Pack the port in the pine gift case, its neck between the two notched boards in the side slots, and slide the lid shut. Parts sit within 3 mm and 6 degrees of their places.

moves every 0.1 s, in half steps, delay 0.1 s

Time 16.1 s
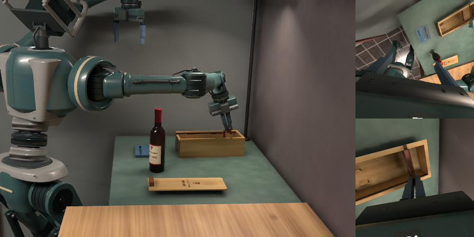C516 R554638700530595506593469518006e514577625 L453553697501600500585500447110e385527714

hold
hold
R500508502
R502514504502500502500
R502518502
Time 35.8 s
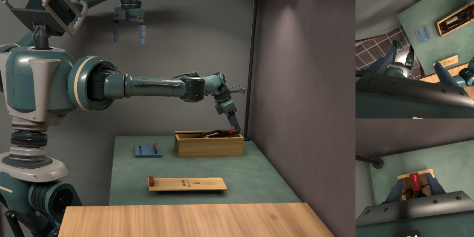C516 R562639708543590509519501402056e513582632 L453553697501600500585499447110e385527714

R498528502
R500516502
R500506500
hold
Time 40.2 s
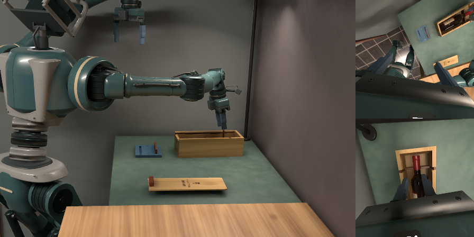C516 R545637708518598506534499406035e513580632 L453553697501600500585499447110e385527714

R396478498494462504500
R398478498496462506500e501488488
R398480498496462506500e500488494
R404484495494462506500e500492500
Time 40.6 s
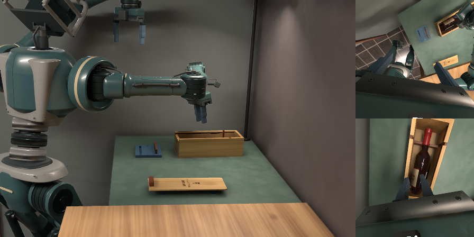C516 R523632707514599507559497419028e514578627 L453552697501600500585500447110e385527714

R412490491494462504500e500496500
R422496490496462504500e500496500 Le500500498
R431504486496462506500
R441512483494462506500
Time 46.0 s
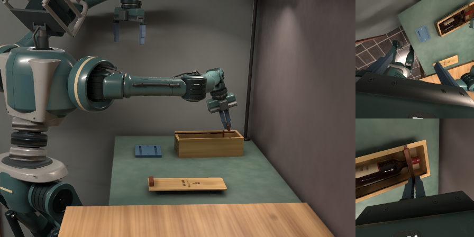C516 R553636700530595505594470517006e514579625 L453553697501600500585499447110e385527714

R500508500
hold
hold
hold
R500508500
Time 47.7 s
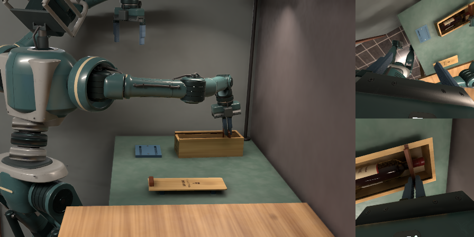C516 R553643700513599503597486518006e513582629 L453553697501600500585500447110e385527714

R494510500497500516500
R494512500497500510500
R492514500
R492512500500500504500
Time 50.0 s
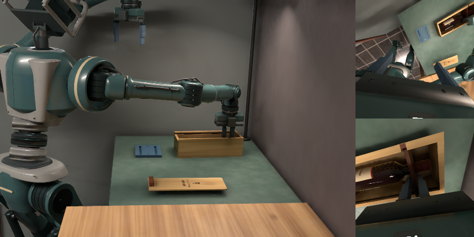C516 R553654700499600500599501517018e511587638 L453553697501600500585499447110e385527714

R500498500
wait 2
R500484500
R500468500
R500450500
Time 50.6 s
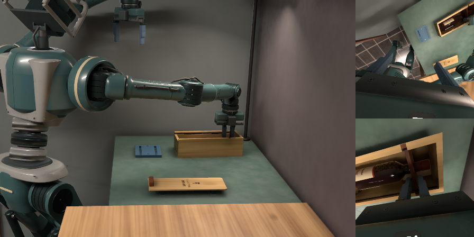C516 R553651700499600500599501517018e511587638 L453553697501600500585500447110e385527714

R500440500
R500446500
R500462500
R500480500
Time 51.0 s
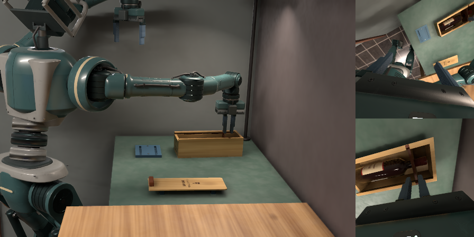C516 R553640700499600501599501517018e512582636 L453553697501600500585499447110e385527714

hold
hold
hold
B498502497
B494507489
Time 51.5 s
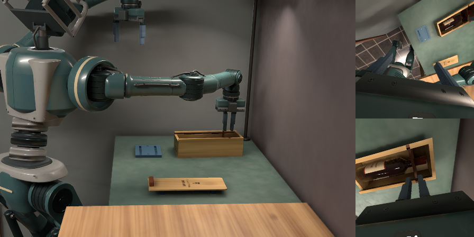C516 R553638700499600500599501517018e512581636 L453553697501600500585500447110e385527714

B488515477
B483523466
B478529457
B476532453
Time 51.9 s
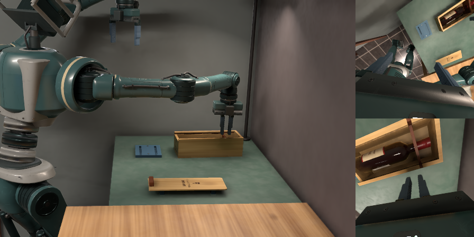C516 R548639685499600500600501509018e504581627 L448553690500600500580500441110e383527713

B475534451
B477532454
B479528459
B483522467
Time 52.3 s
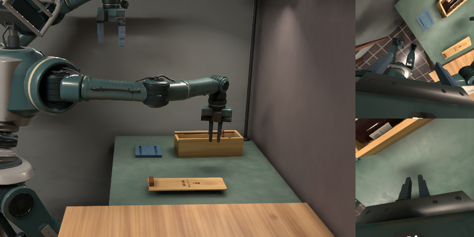C516 R535638660499600501600501495018e484581609 L436552679501600500571500430110e376527711

B489514477
B495506489
hold
hold
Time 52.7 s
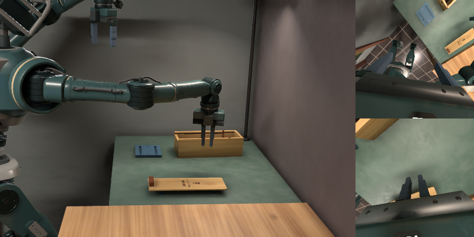C516 R529638650499600501599501489018e472581600 L432552675501600500567499426110e372527710

hold
hold
hold
hold
R496502494500506500540
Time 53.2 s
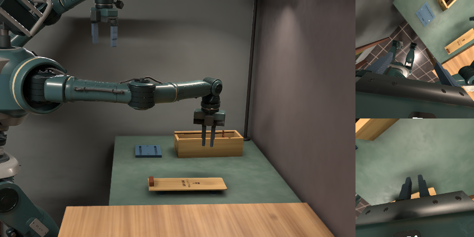C516 R529638650499600501599501489018e473581601 L432553675501600500567499426110e372527710

R493506486500514500540
R489510477500522500540
R486512471500528500539
R482514465500532500500
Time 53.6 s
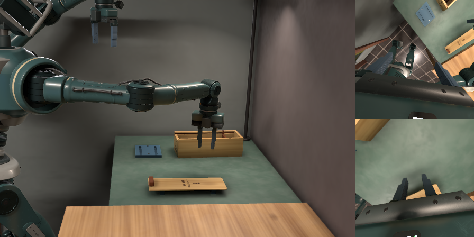C516 R528640647499600501597501477041e472582597 L432553675501600500567499426110e372527710

R482514463500534500500
R482514463500536500500
R482514463498536500500
R482514463498536500500
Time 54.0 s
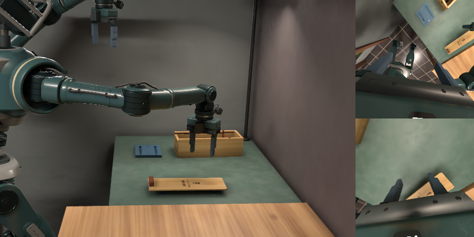C516 R524643639500600501588501453066e471582586 L432553675501600500567499426110e372527710

R480514463500536500500
R476512463500534500500
R470510462500534500500
R462508462500536502500
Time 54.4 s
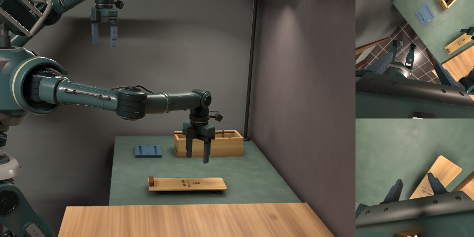C516 R519646631500600501573500431066e468583577 L432553675501600500567499426110e372527710

R456506462500536502500
R448502459500534500500
R440498459500534500500
R432496458500536500500
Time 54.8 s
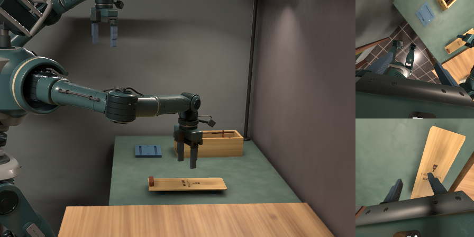C516 R509647622500600501552500415066e462582565 L432553675501600500567499426110e372527710

R426494458498536500500
R422492456498536502500
R420492458500534502500
R424502460500532500500
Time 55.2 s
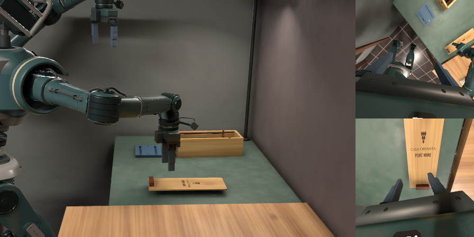C516 R493645613500600500527500404066e452580552 L432553675501600500567499426110e372527710

R436512464500528500500
R461522478500518502500
R486528493502506502500
R498524500
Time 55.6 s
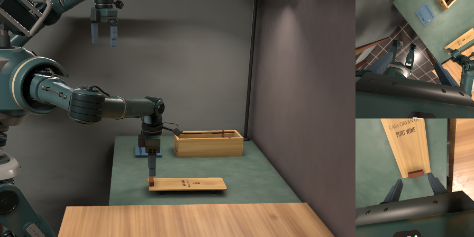C516 R481648606500600500511500401066e442577543 L432552675501600500567499426110e372527710

R500512500500500500500
hold
R500500500
hold
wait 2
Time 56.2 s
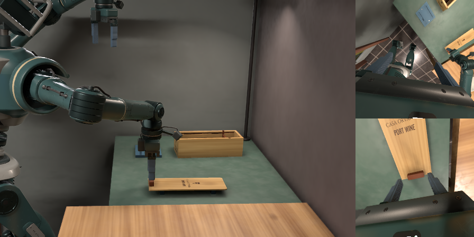C516 R481651606500600501511501401066e442577543 L432553675501600500567499426110e372527710

hold
R502500500
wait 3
R500512500500500500492
R500526498
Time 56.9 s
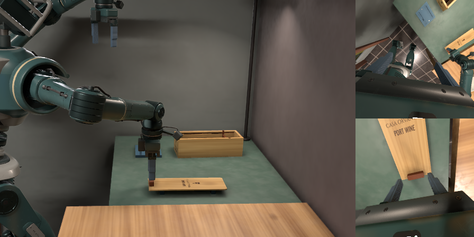C516 R481651606500600501511501401066e442577543 L432553675501600500567499426110e372527710

R500532496
R498530498
R500518498
R500506498
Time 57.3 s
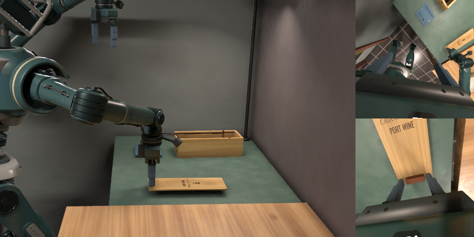C516 R481657606500600501511501401058e443577544 L432553675501600500567499426110e372527710

hold
R500500500500500500460
R500500500500500500460
R500500500500500500460
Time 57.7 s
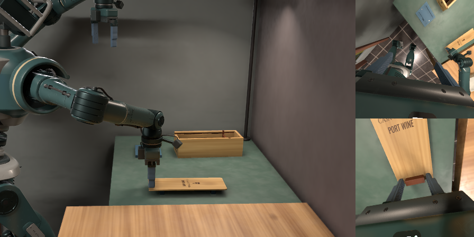C516 R481657606500600501511501401053e443577544 L432553675501600500567499426110e372527710

R500500500500500500490
R500500500500500500490
R500500500500500500490
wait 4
R500482500
R498462504e492502492
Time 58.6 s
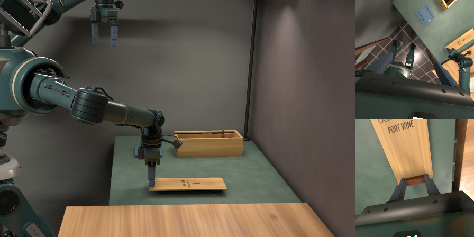C516 R481657606500600501511501401046e444577544 L432553675501600500567500426110e372527710

R491444518500498500500e496504496
R482436537e506506504
R472446565500496500500
R463460584500494500500
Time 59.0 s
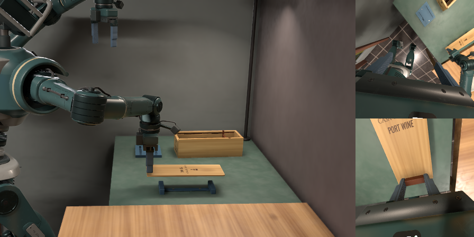C516 R478645611500600501512501401046e443578544 L432553675501600500567500426110e372527710

R457468592500492500500
R455472592500492498500
R453476592500494498500
R451480591500494500500e558504575
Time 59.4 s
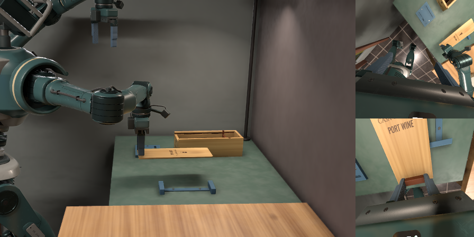C516 R469638631500600500517500401046e454580554 L432553675501600500567500426110e372527710

R445484591500494500500e556498583
R441490589500494500500
R437496587
R435502585502496500500
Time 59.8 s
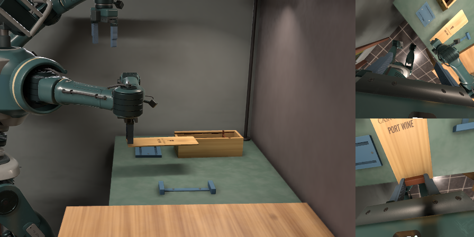C516 R457636650500600500521500402046e466581572 L432553675501600500567500426110e372527710

R433506583502496500500
R432508580500496500500
R432508578500496500500
R438512577
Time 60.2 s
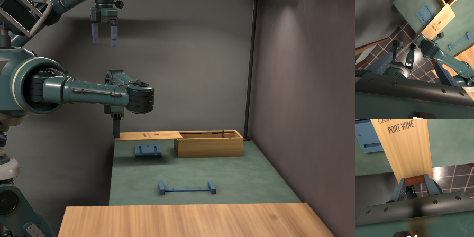C516 R442637667500600499523500403046e472583595 L432553675501600500567500426110e372527710

R462520566502498498500
R487526551502498498500
R510526533502498500500e497506524
R521520515
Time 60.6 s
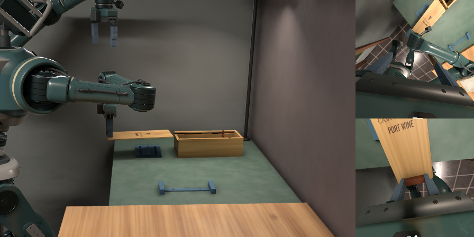C516 R435641680500600500525500403046e472586614 L432553675501600500567500426110e372527710

R518512505
R510506503
hold
R500500500500500498500
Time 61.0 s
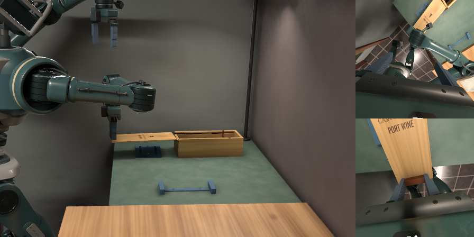C516 R438644682500600500525500403046e472587614 L432553675501600500567500426110e372527710

hold
hold
hold
R510500501
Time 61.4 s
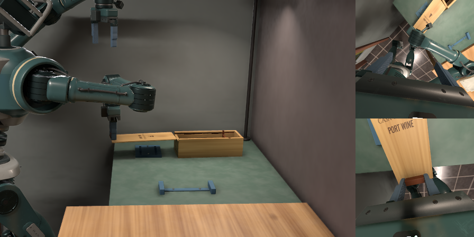C516 R438644682500600500525500403046e472587614 L432553675501600500567499426110e372527710

R516502501502500498500
R512508501
R504512500
R504508498
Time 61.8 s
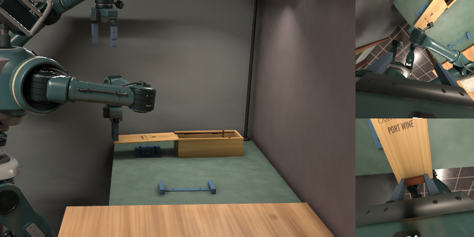C516 R440645682500600501525501403046e472587613 L432553675501600500567500426110e372527710

R504502498500502500500
R506500506500506500500
R507500514500508500500
R509500519500508500500
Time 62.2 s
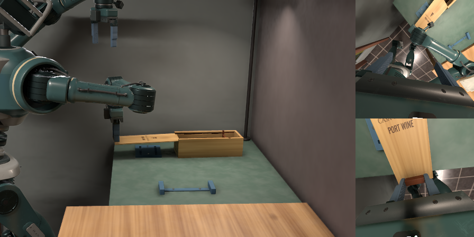C516 R441646683501600501523501403046e472587613 L432553675501600500567500426110e372527710

R509498519500508500500
R507498514500506502500
hold
hold
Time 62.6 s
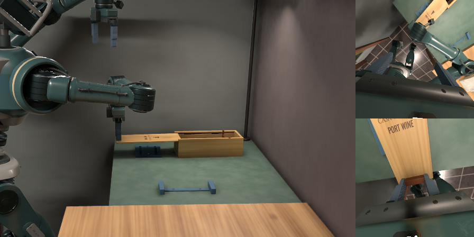C516 R443646686501600501518501402046e472587616 L432553675501600500567499426110e372527710

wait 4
R498502500
hold
hold
hold
R514498505
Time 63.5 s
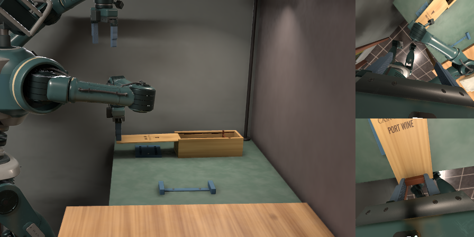C516 R442646686501600501518501402046e472588616 L432553675501600500567499426110e372527710

R534498510500502504500
R555498513
R567500514
R581500514
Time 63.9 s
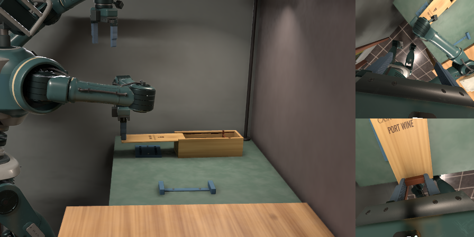C516 R449646688500600501517501402046e472587615 L432552675501600500567499426110e372527710

R587502515
R591500515
R591500515500500498500
R591500515
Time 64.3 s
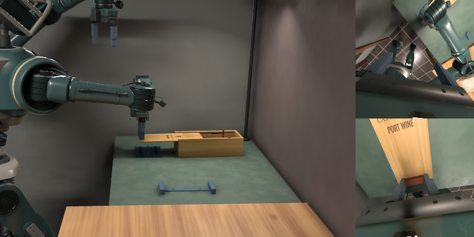C516 R467646691499600501517501402046e472587615 L432552675501600500567499426110e372527710

R589500515
R589502515
R587502515
R575502512
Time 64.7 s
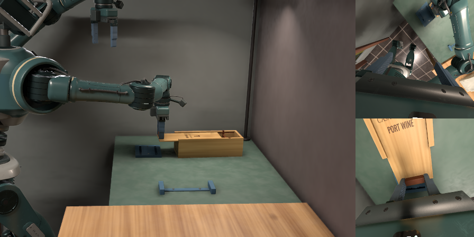C516 R486646695499600501518501402046e471586621 L432552675501600500567499426110e372527710

R556502509
R538502506
R526502503
R522502503
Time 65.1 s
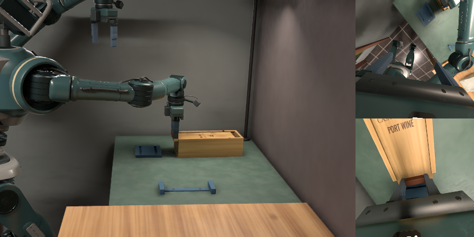C516 R499646697499600501517501402046e469586627 L432552675501600500567499426110e372527710

R520502503
R512502503
R506502502
hold
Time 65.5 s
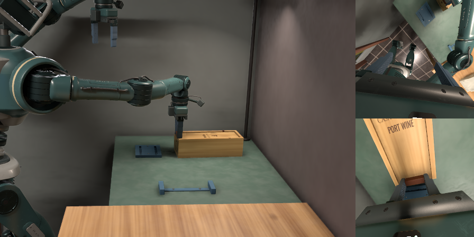C516 R502646698499600501518501402046e469586630 L432552675501600500567499426110e372527710

hold
R502502500
hold
hold
R502502500500500498512
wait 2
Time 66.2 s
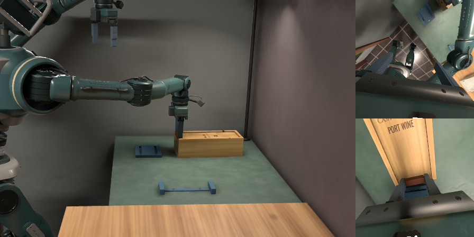C516 R503646698500600500518501402052e468586630 L432553675501600500567499426110e372527710

hold
R500492502
R500480502
R498460500
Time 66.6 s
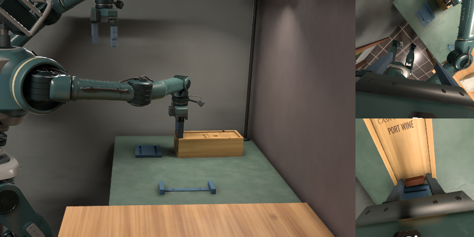C516 R503645698500600501517500402058e469586630 L432553675501600500567499426110e372527710

R494442498
R488432497
R480428499
R478438499
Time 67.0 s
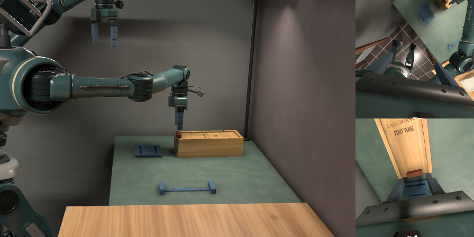C516 R502634697501600501517501402058e469581629 L432553675501600500567499426110e372527710

R482458497
R490476497
R496488500
hold
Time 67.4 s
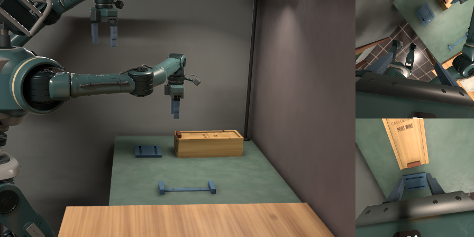C516 R498624697501600501517500402058e470576627 L432553675501600500567499426110e372527710

R500500500
hold
hold
R500500500
